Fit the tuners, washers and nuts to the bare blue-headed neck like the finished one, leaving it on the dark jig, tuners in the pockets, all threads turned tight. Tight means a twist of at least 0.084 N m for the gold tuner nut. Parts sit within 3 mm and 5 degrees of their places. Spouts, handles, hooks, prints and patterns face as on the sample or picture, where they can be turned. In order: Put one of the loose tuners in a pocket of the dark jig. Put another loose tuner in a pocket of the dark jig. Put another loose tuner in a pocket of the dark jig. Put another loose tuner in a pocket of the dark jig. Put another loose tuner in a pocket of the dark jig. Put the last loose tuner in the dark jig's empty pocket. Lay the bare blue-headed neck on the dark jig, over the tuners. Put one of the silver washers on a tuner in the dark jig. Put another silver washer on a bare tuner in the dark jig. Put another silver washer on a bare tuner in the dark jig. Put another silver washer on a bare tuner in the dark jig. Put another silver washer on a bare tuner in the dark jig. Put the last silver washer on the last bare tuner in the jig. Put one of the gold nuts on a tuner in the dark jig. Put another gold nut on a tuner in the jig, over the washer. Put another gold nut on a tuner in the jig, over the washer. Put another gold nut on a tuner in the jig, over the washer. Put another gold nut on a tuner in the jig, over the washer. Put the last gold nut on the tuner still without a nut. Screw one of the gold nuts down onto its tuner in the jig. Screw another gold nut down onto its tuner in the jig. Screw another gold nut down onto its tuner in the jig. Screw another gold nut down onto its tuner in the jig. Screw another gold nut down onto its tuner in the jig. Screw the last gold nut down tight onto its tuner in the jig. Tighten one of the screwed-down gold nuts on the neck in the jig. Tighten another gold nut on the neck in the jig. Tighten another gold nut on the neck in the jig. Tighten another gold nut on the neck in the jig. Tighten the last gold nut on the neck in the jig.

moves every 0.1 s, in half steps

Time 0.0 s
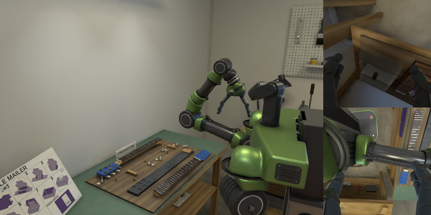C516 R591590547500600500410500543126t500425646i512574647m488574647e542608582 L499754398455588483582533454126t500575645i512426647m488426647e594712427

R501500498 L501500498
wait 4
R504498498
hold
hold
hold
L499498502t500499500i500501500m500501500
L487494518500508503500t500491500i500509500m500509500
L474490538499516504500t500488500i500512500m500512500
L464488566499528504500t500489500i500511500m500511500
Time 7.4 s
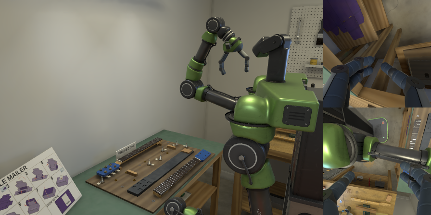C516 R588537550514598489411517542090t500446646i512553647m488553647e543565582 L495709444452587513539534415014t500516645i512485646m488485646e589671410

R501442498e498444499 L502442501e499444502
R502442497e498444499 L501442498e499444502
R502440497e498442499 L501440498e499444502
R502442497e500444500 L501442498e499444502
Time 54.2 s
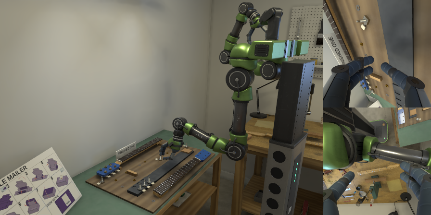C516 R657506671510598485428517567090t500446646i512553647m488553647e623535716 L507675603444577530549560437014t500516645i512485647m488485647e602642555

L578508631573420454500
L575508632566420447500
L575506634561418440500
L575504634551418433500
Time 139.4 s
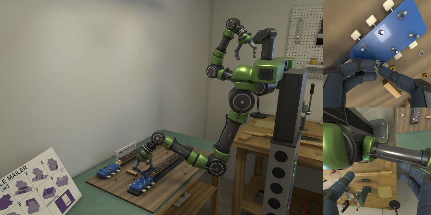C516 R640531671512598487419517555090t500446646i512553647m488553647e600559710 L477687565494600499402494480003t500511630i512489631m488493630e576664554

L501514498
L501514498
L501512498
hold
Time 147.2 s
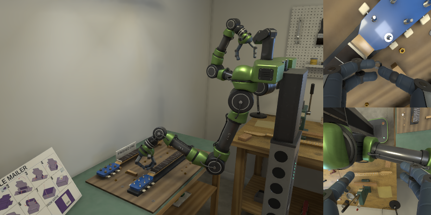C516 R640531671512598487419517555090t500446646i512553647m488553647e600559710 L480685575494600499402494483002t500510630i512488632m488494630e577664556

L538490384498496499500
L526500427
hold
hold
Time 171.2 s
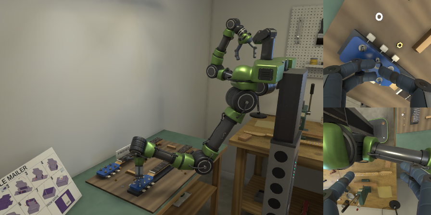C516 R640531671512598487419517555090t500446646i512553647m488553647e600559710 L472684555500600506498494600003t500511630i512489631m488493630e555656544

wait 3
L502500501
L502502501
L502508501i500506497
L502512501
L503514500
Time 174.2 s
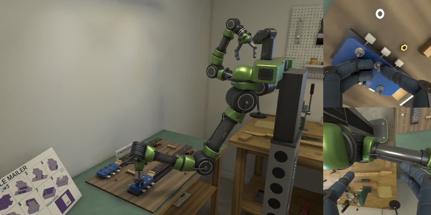C516 R640531671512598487419517555090t500446646i512553647m488553647e600559710 L472690555500600506498494600013t500516630i512485631m488486630e556657544

L502478501501500498500
L502468501
L508464503t500504499i500496499m500496500
L527464520t500505499i500494499m500494500
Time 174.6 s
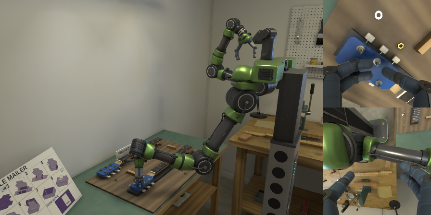C516 R640531671512598487419517555090t500446646i512553647m488553647e600559710 L473686556501600507498493600016t500518630i512484630m488484630e555656544

L553468543500498500500i500495500
L589480575
L618494599
L639504614500496500500
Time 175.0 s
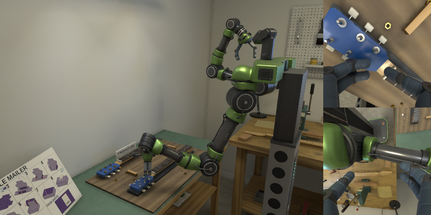C516 R640531671512598487419517555090t500446646i512553647m488553647e600559710 L486683567500600506497494600023t500521629i512480631m488480630e564660547

L649510621
L649512624500496500500
L649512624501496498500
L649512624501496498500
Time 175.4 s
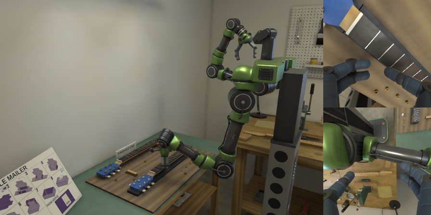C516 R640531671512598487419517555090t500446646i512553647m488553647e600559710 L506685584500600506495494600023t500521629i512480631m488480630e585666551

L651512623501496498500
L651514623503496500500
L649514621503496500500
L649514621503496500500
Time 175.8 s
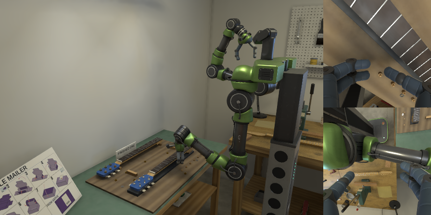C516 R640531671512598487419517555090t500446646i512553647m488553647e600559710 L532687606500600506492494600023t500521629i512480631m488480630e601667548

L649514621501496498500
L648516623501496498500
L641522618503496500500
L617536598
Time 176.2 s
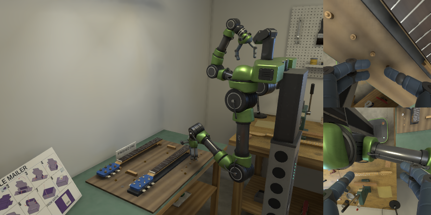C516 R640531671512598487419517555090t500446646i512553647m488553647e600559710 L555690625500600505490495599023t500521629i512480631m488480630e606667542

L587548571503498500500
L552542541
hold
hold
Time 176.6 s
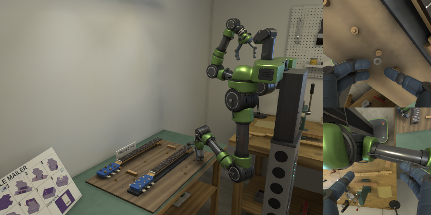C516 R640531671512598487419517555090t500446646i512553647m488553647e600559710 L563696633500600506489494599023t500521629i512480631m488480630e605667539

hold
L500500500
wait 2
L500502497
L498506496
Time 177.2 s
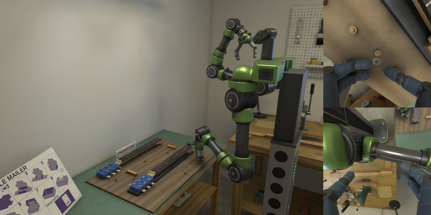C516 R640531671512598487419517555090t500446646i512553647m488553647e600559710 L563696633500600506489494599023t500521629i512480631m488480630e605667539

L498510496499500502500
L500512497
L501512498
L501514498
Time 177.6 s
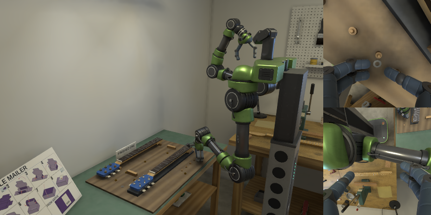C516 R640531671512598487419517555090t500446646i512553647m488553647e600559710 L563698633499600506489494599023t500521629i512480631m488480630e605666539

L501514498
L501512498
L501508498
hold
L501498498
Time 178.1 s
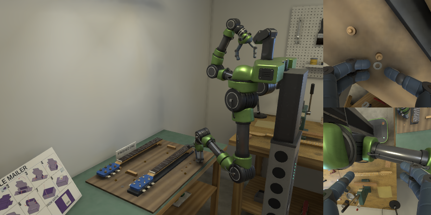C516 R640531671512598487419517555090t500446646i512553647m488553647e600559710 L563700632499600506489494599023t500521629i512480630m488481630e605666538

hold
Lm500499501
hold
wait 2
Lt500496500i500505500m500505500
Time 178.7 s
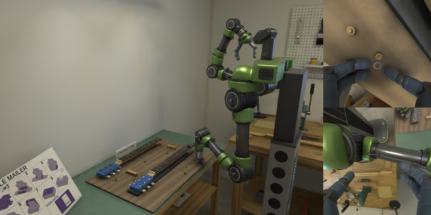C516 R640531671512598487419517555090t500446646i512553647m488553647e600559710 L563700633499600506489494599023t500521629i512480631m488480631e605666538

hold
Lt500496500i500505500m500505500
Lt500496500i500505500m500505500
Lt500496500i500505500m500505500
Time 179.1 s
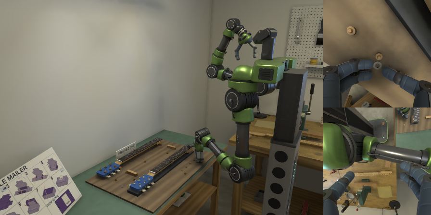C516 R640531671512598487419517555090t500446646i512553647m488553647e600559710 L563700633499600506489494599013t500516629i512486631m488486631e605666538

Lt500496501i500505500m500505500
Lt500496501i500505500m500505500
Lt500495500i500505500m500505500
Lt500499500i500501500m500505500
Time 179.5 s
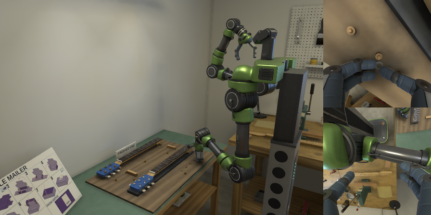C516 R640531671512598487419517555090t500446646i512553647m488553647e600559710 L563699633499600506489494599004t500512630i512490632m488492631e605666538

Lt500498499i500502499m500500499
Lt500496497i500504497m500500498
Lm500500499
Lt500495497m500501499
Lm500501500
Lt500496498
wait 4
L500500497
hold
hold
hold
L500494497
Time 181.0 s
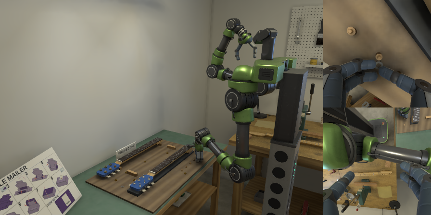C516 R640531671512598487419517555090t500446646i512553647m488553647e600559710 L563700633499600506489494599003t500512630i512489631m488494629e605666538

L500486497
L500476497
L498470496
L481464479
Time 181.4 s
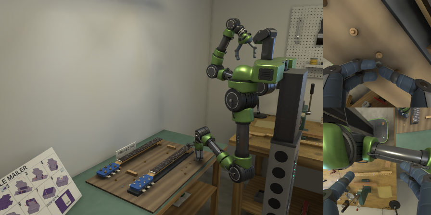C516 R640531671512598487419517555090t500446646i512553647m488553647e600559710 L563697632499600506489494599003t500511630i512489631m488494629e605666539

L459462455502498501500
L425464423500496500500
L399470394500494500500
L379474377500494500500
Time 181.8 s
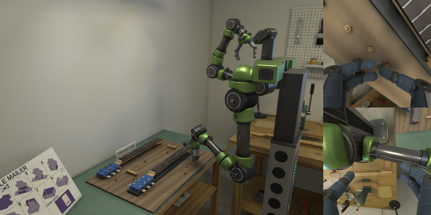C516 R640531671512598487419517555090t500446646i512553647m488553647e600559710 L553691623499600506488494599003t500511630i512489631m488494629e607666539

L374478368500492500500
L370480365500492500500
L369480364499492502500
L369480364499492502500
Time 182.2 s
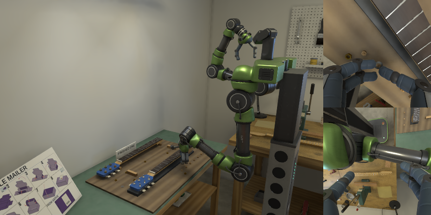C516 R640531671512598487419517555090t500446646i512553647m488553647e600559710 L533688603500600507483493598003t500511630i512489631m488494629e607667545

L366480365499490502500
L367480363499490502500
L367480363499490502500
L367480363499492502500
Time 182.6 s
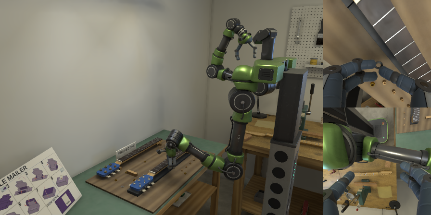C516 R640531671512598487419517555090t500446646i512553647m488553647e600559710 L512685582499600507478493597002t500511630i512489631m488494629e594667550

L369480364497492500500
L369482364497492500500
L374484371497492500500
L391496388
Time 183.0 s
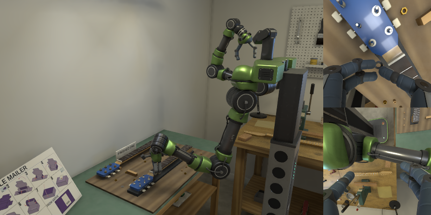C516 R640531671512598487419517555090t500446646i512553647m488553647e600559710 L491683561499600507474493596002t500511630i512489631m488494629e575664547

L416506411499496502500
L449510445
hold
hold
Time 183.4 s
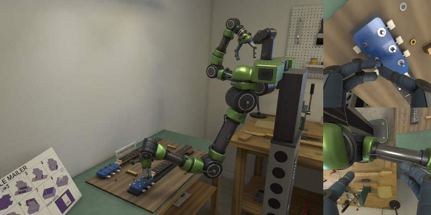C516 R640531671512598487419517555090t500446646i512553647m488553647e600559710 L480684550499600507473493596002t500511630i512489631m488494629e566661543

hold
hold
hold
hold
hold
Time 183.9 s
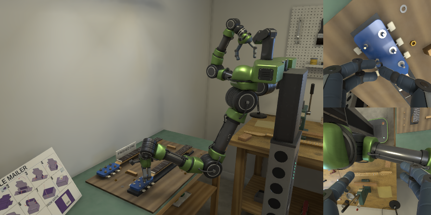C516 R640531671512598487419517555090t500446646i512553647m488553647e600559710 L480684550498600506473493596003t500511630i512489631m488494629e565661543

hold
Li500506497
hold
L503498500
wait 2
L504498501
L504500501
L506504499
L506508499
L504512498
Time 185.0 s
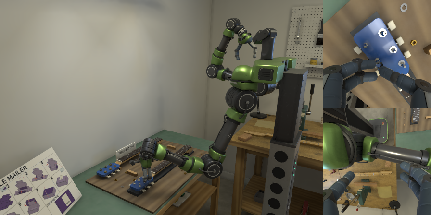C516 R640531671512598487419517555090t500446646i512553647m488553647e600559710 L481684550498600506473493596003t500511630i512489631m488494629e566661543

L503514500
L503514500
L503514500
L503514500
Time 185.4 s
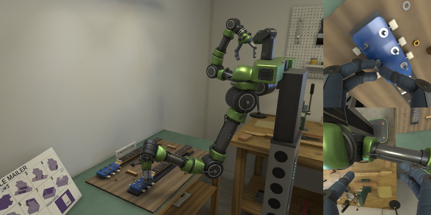C516 R640531671512598487419517555090t500446646i512553647m488553647e600559710 L481687550498600506473494596003t500511630i512489631m488494629e567661543

L502514501
L500514500
L500514500
L503512500
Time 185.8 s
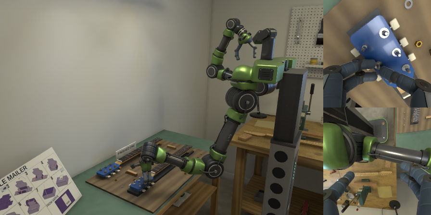C516 R640531671512598487419517555090t500446646i512553647m488553647e600559710 L481689550498600506473494596003t500511630i512489631m488494629e568661543

hold
hold
L501500498
hold
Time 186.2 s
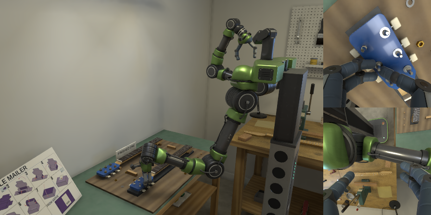C516 R640531671512598487419517555090t500446646i512553647m488553647e600559710 L481690550498600506473494596003t500511630i512489631m488494629e568662544

hold
Lt500497499i500504498
Lt500499500i500502499
Lt500501500i500499500m500499500
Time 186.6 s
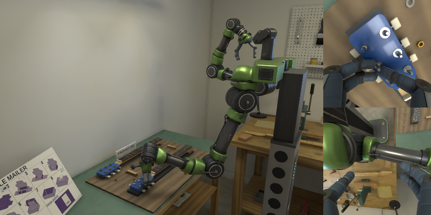C516 R640531671512598487419517555090t500446646i512553647m488553647e600559710 L481690550498600506473494596003t500512630i512489631m488494629e568662544

Lt500502500i500498500m500497500
Lt500504500i500496500m500496500
Lt500504500i500495500m500496500
Lt500504500
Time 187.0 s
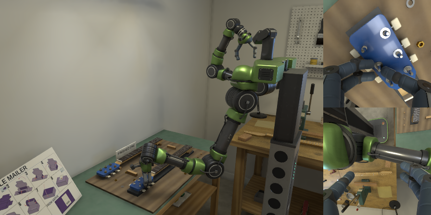C516 R640531671512598487419517555090t500446646i512553647m488553647e600559710 L481690550498600506473494596010t500515630i512486631m488490629e568662544

Li500497500
L503498500t500501500i500497501
L503488500t500499500
L504478501t500499500
L504468501501500498500i500501500m500498500
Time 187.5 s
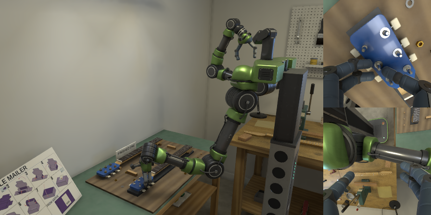C516 R640531671512598487419517555090t500446646i512553647m488553647e600559710 L481690550498600506473494596013t500516630i512483631m488489629e568662543

L499462502t500504500i500498500m500493501
L475462504500506500500t500505500i500497499m500492501
L445464507500512500500m500493501
L402474512500524500500
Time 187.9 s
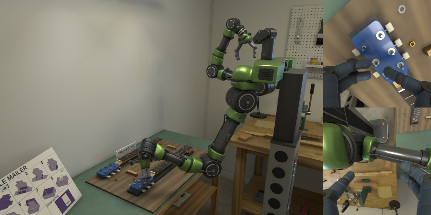C516 R640531671512598487419517555090t500446646i512553647m488553647e600559710 L478684550499600506475493597022t500520630i512481631m488482630e563660543

L368488518500534500500
L354520520500542500500
L364552520499544502500
L406574513499536502500
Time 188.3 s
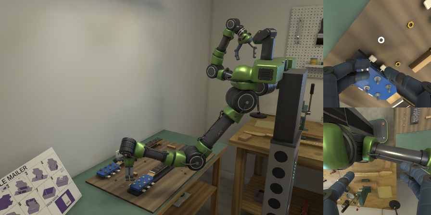C516 R640531671512598487419517555090t500446646i512553647m488553647e600559710 L457685553501600506494494600024t500521630i512480631m488480631e542647542

L447580508500528503500
L480560503
hold
hold
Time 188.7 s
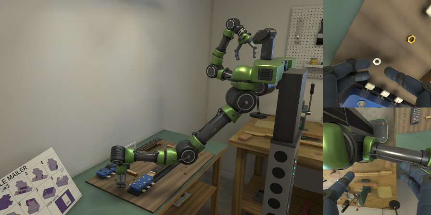C516 R640531671512598487419517555090t500446646i512553647m488553647e600559710 L450696554501600507506493600024t500521630i512480631m488480631e534641542

hold
hold
hold
hold
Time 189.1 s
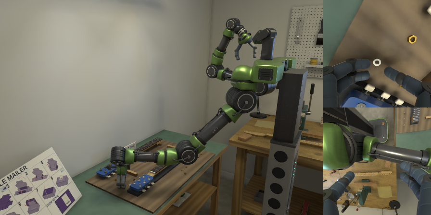C516 R640531671512598487419517555090t500446646i512553647m488553647e600559710 L450696554501600507506493600024t500521630i512480631m488480631e534641542

L503502500
L504506498499502502500
L504510498
L503510500
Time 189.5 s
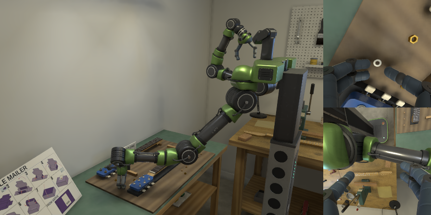C516 R640531671512598487419517555090t500446646i512553647m488553647e600559710 L450697554500600506507494600024t500521630i512480631m488480631e534641542

L503510500
L502510501
L503510500
L503510500
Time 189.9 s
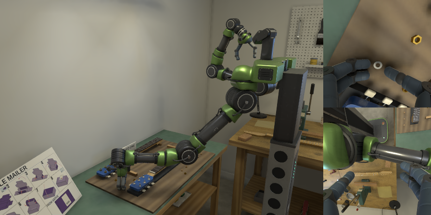C516 R640531671512598487419517555090t500446646i512553647m488553647e600559710 L450699554500600506507494600024t500521630i512480631m488480631e534641542

hold
L503498500
hold
hold
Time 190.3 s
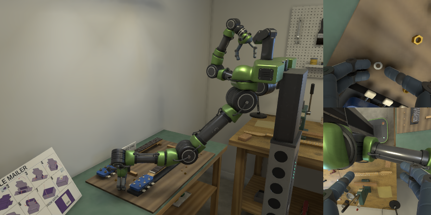C516 R640531671512598487419517555090t500446646i512553647m488553647e600559710 L450700554500600506507494600023t500521630i512480630m488480630e534641542

hold
Li500499501
Lm500499501
Lt500497500i500502501m500502501
Lt500495499i500505500m500505500
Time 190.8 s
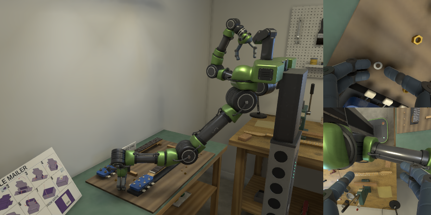C516 R640531671512598487419517555090t500446646i512553647m488553647e600559710 L450700554500600506507494600021t500520630i512481631m488481631e534641542

Lt500495500i500505500
L503498502t500495500i500505500m500505500
Lt500495500i500505500m500505500
Lt500495500i500505500m500505500
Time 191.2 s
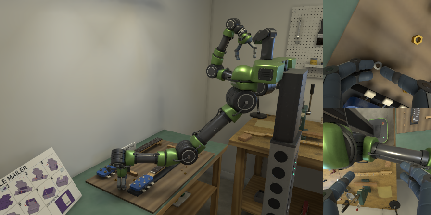C516 R640531671512598487419517555090t500446646i512553647m488553647e600559710 L450700554500600506507494600009t500513629i512487631m488487631e534641542

Lt500495500i500505500m500505500
L503498500t500495500i500505500m500505500
Lt500500499i500501500m500505500
Lt500500499m500505500
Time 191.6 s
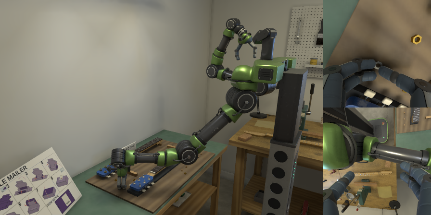C516 R640531671512598487419517555090t500446646i512553647m488553647e600559710 L450700554500600506507494600003t500511630i512489632m488493631e535641542

Lt500497498i500503498m500500499
Lt500495498i500504498m500500499
hold
Lm500500499
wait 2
L503492500
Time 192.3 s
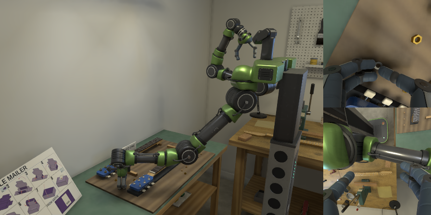C516 R640531671512598487419517555090t500446646i512553647m488553647e600559710 L450700554500600506507494600002t500511630i512489631m488494629e535641542

L503484500
L503474500
L503466500500498500500
L507450498500494500500
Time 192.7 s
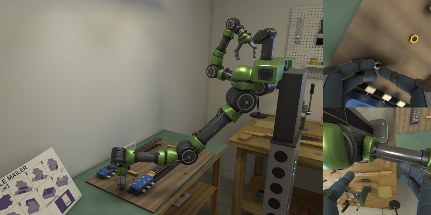C516 R640531671512598487419517555090t500446646i512553647m488553647e600559710 L450697554500600506507494600002t500510630i512488632m488494629e535641542

L516436492500486500500
L547428477500474500500
L580428462501464498500
L611442447501458498500
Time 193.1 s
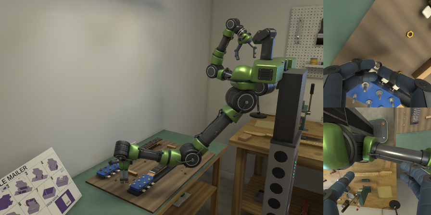C516 R640531671512598487419517555090t500446646i512553647m488553647e600559710 L455687551499600506496494600002t500510630i512488632m488494629e541646541

L624458442501456498500
L612482448500462497500
L588500461500472497500
L554508477
